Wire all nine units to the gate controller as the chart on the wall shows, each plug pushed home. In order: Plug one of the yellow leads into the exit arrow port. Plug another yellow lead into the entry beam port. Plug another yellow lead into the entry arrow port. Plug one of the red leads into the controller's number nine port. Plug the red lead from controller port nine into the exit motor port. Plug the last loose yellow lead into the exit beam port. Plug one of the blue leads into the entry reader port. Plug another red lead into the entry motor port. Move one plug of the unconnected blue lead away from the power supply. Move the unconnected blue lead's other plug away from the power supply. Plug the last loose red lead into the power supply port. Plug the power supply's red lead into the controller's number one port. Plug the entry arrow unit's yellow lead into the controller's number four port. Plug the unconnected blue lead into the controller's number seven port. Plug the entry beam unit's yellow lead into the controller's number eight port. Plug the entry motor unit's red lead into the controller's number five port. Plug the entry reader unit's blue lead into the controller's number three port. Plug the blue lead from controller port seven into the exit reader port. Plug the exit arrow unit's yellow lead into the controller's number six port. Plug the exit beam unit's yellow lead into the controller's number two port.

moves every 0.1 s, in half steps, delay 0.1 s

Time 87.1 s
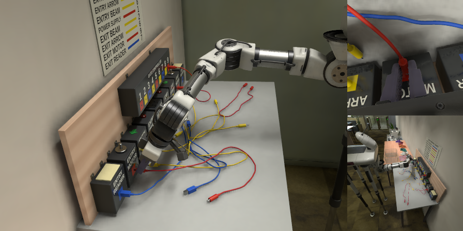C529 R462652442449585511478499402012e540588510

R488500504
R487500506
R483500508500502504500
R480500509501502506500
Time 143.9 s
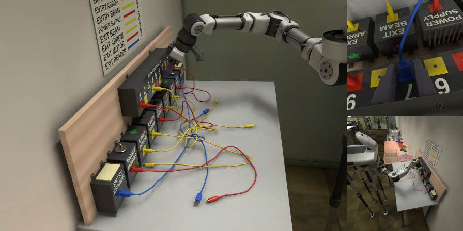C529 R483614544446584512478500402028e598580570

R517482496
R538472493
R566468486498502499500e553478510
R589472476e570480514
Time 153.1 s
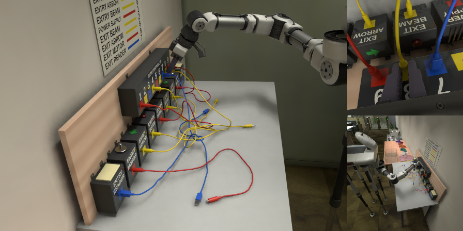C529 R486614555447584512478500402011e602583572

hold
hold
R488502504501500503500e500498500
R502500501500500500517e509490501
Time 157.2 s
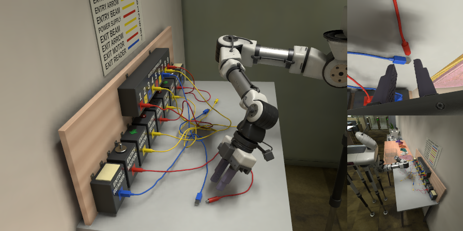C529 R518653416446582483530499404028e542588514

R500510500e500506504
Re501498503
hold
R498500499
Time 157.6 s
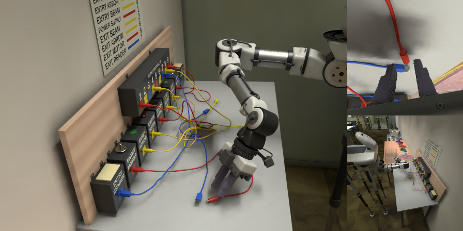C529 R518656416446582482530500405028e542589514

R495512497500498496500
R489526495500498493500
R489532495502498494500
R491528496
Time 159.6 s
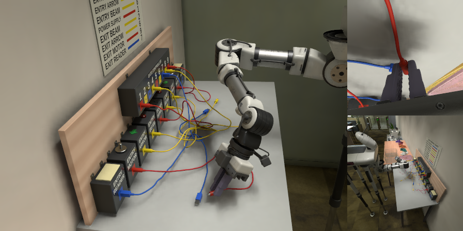C529 R517651417449584483530499405011e543585516

R495416578500514500500e539454573
R485436600500516500500e550466589
R478452612500516500500e559474593
R475462617501518498500e563484591
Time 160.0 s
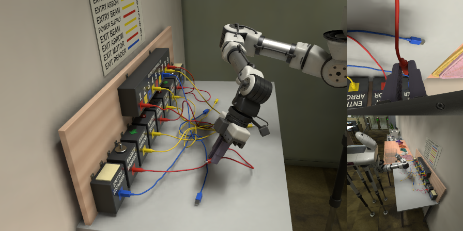C529 R516635434447584488520499402011e553577533

R476462618501520498500e568486587
R476462618500520500500e572488580
R476464618500520500500e575488572
R476464618501520498500
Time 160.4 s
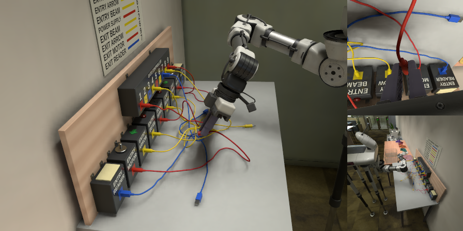C529 R511627459447584495507498400011e568574551

R476462618501520498500
R476462618500520500500e573498552
R478464619500518500500e572496544
R476464618502518501500e568496539
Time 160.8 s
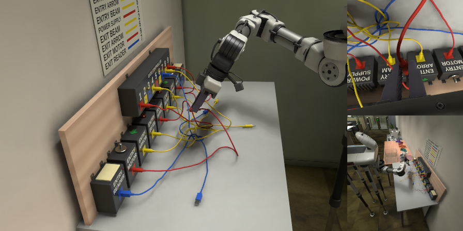C529 R506619484447585502493498400011e584574562

R473466616500516500500e559502531
R459472612500516500500e542502520
R446480606500514500500
R430492586502510501500
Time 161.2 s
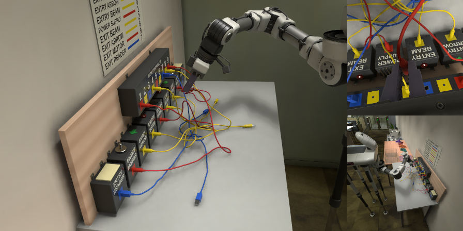C529 R499612507448585508481498402011e593575567

R423504564
R432510539502502501500e468506487
R451510521
R474504507
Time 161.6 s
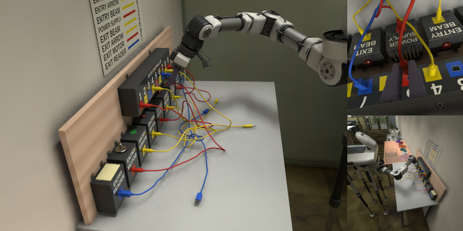C529 R485613520448585511478499402011e588577565

hold
hold
hold
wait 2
R497500501
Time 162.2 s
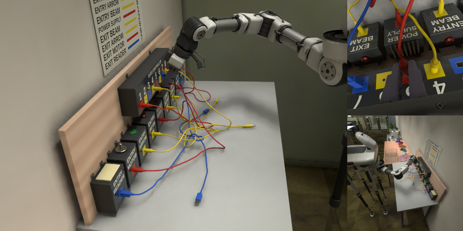C529 R483613520448585511478499402011e587577565

R493500500501500498500
R490500501
R490500501
R491500503
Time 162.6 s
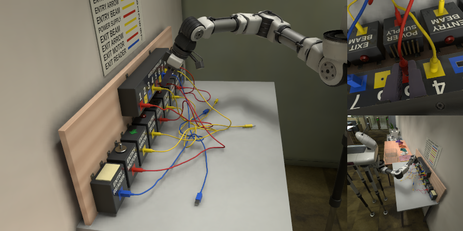C529 R481613521448585511478499402011e586577564

R491500503
R488500504
R485502505501500503500
R481502504
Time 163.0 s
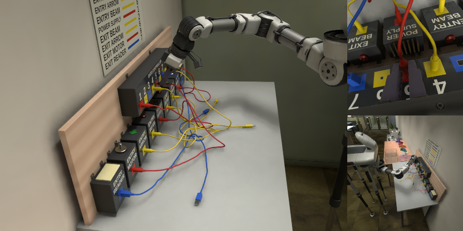C529 R480613521449585511478500402011e585578563

R480502506501500506500
R476504508
R473504509500500507500
R470504509502502508500
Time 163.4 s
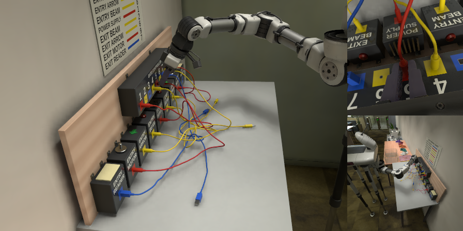C529 R479613521449585511478499402011e584578563

R473504509
hold
R473504509500500507500
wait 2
R488502504501500503500
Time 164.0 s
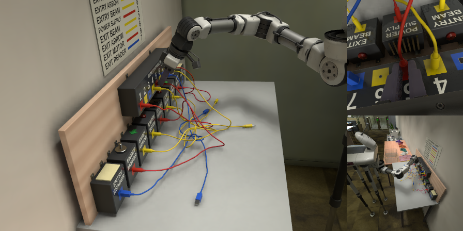C529 R479613521449585511478499403011e583578563

R501500498500500500517e506492502
R504500498
R504500498500500500500
hold
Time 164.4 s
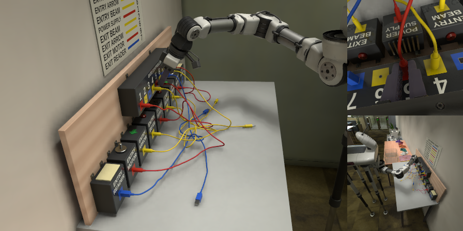C529 R479613521449585511477500403011e584577563

hold
hold
R503496499
R514486497
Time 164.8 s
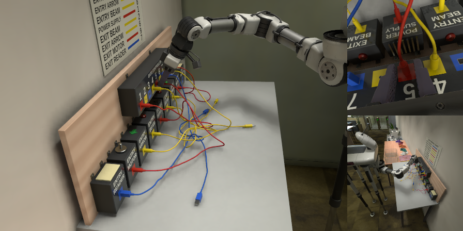C529 R480613521449585511477499403028e584577563

R530474493500498500500
R558470487500494500500
R583472478500486500500e559488524
R598488466500478500500e570500531
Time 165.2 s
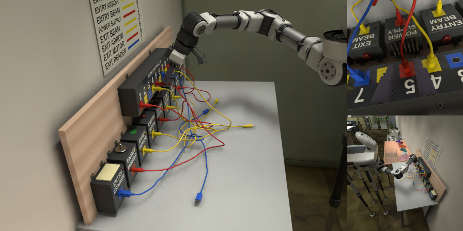C529 R488608519449585510481500402028e592575566

R601506451500468500500e567512529
R580524423500462500500e536526521
R552536400497456501500e498530506
R524544385498452499500e462528492
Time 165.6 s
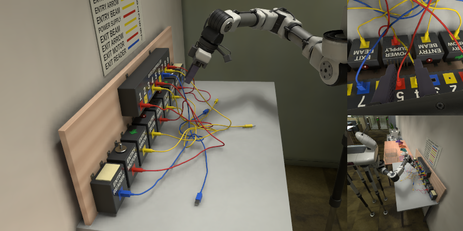C529 R507610506447585498504500400028e600579570

R508546381500450500500e443530485
R500546379499448502500e433536478
R497546379499446502500e429538473
R496546381499446502500e426538467
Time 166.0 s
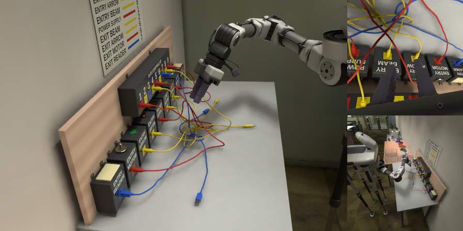C529 R508620482450584479539500408028e586586566

R496546381499446502500e425538461
R498546382497448501500e425536454
R499546383497450501500e427538451
R499546383499450502500e427538443
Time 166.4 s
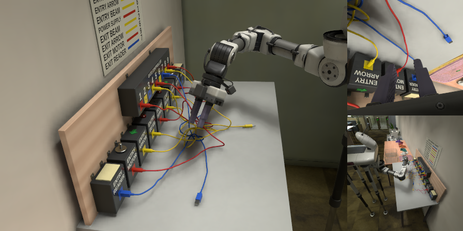C529 R507628460460584464567500426028e574591560

R498546385499452502500e428534435
R498550389497458501500e435536432
R499558395497462501500e440538428
R500566412499468502500
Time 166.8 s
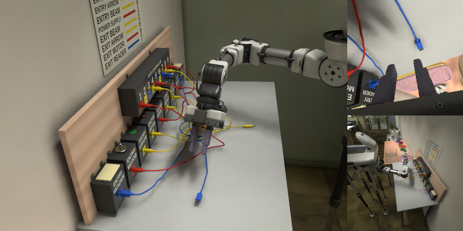C529 R507640433475583450590500456028e556601543

R501572432499476502500
R501564462500486500500
R501546484
R499522497
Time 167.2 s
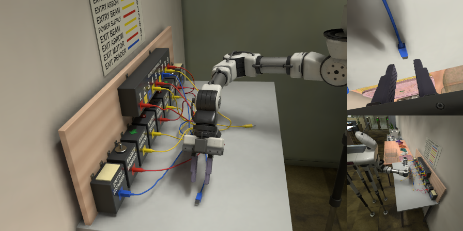C529 R507653421483583447595500470028e552609535

R501508498
hold
hold
R498514496
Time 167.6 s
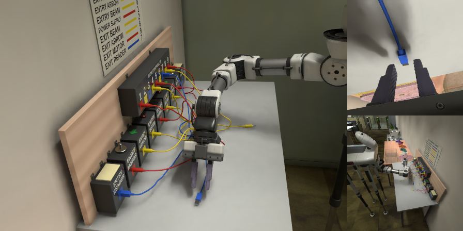C529 R507655420483583447595500470028e552609535

R494528491503502499500
R495532490
R497526491
R499516494
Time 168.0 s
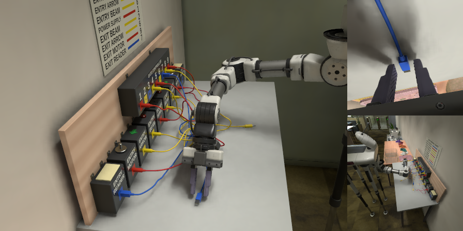C529 R506661419483584448595501469028e551612532

hold
hold
R500500500500500500472
hold
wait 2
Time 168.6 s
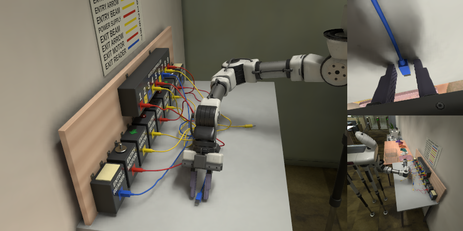C529 R506662418483584448595501469021e551613532

hold
hold
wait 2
R501480503
R502458508500502500500
